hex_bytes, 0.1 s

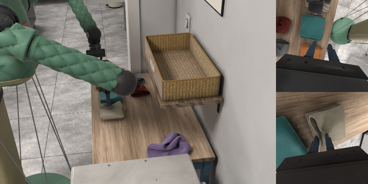R -201 1052 1613, 5 92 -39, 13 -40 -91, 21. L -272 931 1808, 6 93 -37, -99 0 -14, 38. Base. Camera 1871, -2 52 86, 100 3 0

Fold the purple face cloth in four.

8007CD7E685D7FC800CDF800800800800800800A74800800800
